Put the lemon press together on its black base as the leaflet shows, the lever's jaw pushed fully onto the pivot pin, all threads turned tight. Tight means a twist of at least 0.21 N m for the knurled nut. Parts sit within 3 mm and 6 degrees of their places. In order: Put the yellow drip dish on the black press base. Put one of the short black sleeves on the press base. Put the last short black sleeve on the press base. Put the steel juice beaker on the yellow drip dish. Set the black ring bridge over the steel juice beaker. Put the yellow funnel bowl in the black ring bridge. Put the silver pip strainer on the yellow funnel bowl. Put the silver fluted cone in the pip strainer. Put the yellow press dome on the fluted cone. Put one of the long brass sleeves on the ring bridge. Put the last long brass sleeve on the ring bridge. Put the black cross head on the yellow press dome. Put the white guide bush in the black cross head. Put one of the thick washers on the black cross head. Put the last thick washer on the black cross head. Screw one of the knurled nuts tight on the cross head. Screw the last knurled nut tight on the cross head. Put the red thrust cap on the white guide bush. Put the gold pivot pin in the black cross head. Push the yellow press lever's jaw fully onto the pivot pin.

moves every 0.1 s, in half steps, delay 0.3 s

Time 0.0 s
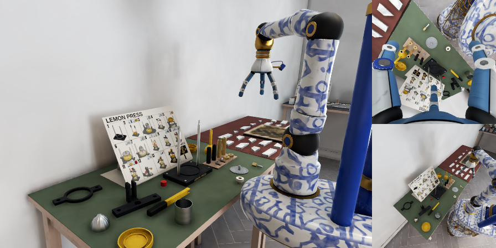C514 R581532518500600499460500408142t500418647i571541647m429541647e599476439

hold
R500494500
R500482500e500484500
R500468500e500466500
R500456500e500456500
R500446500e500456502
R500450500e500458502
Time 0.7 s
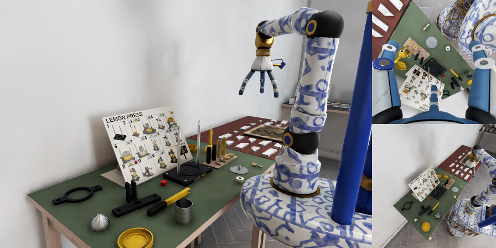C514 R581529518500600499460500409142t500418647i571541647m429541647e599474439

R500458500e500460500
R500462500e500460500
R500462500e500460500
R500460500e500460500
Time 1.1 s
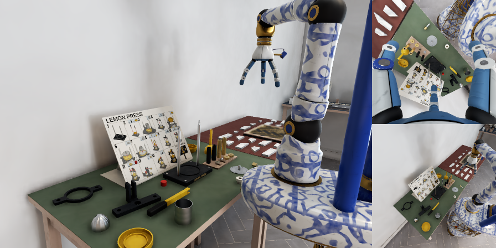C514 R581518518500600500460500409142t500418647i571541647m429541647e599465439

R500466500e500460500
R500478500e500464498
hold
hold
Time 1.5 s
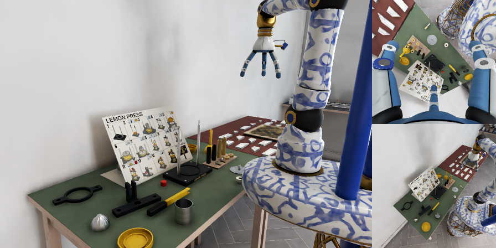C514 R581510518500600500460500409142t500418647i571541647m429541647e599456439

hold
hold
hold
R488508486500502500500t500505500i496498500m504498500
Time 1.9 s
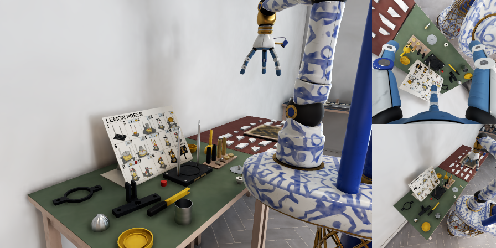C514 R581508518500600499460500409142t500418647i571541647m429541647e599452439

R472518469500506500500t500510500i491495500m509495500
R455530451500508500500t500511500i490494500m510494500
R441540438500510500500t500509500i491495500m509495500
R430546427500512500500t500507500i497498500m503498500
R425550420500514502500t500505500i497498500m503498500
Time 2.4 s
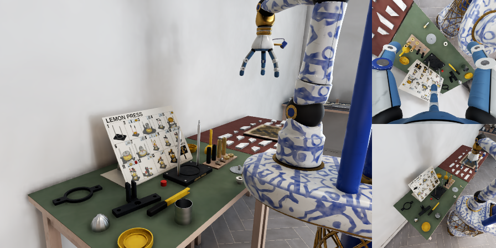C514 R578510515500600500458500409136t500424647i566538647m434538647e600452437

R425550420500514502500t500503500i497498500m503498500
R427550420498514502500t500499500e502506476
R425552420498514502500t500501500
R423552422500514502500t500504500i493496500m507496500
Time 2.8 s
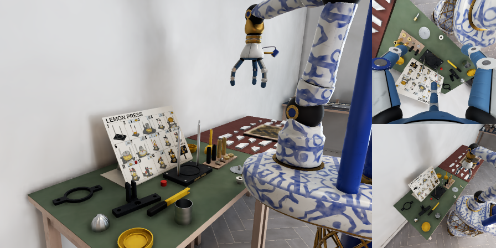C514 R563520500501600500450501413117t500435647i558534647m442534647e603453428

R425550422500514502500t500500499i499500500m501500500
R425550420498514502500t500504500i494497500m506497500
R423550420498514502500t500499500i503502500m497502500
R423550420497514504500
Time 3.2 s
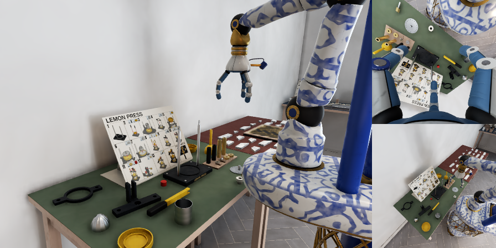C514 R547532483501600501441501419109t500437647i554531647m446531647e603454425

R423550420497514504500
R425550420498514502500
R423552422498514502500
R421550421497514504500
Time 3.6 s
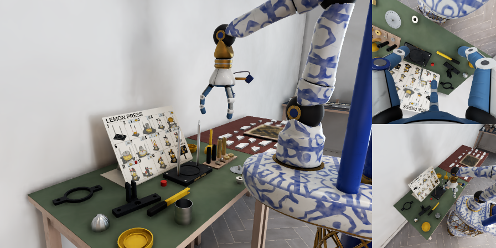C514 R531543465501600501432501426109t500437647i554531647m446531647e599453430

R421550419497514504500
R422550417497514504500
R420550417497514504500
R422550417500514502500
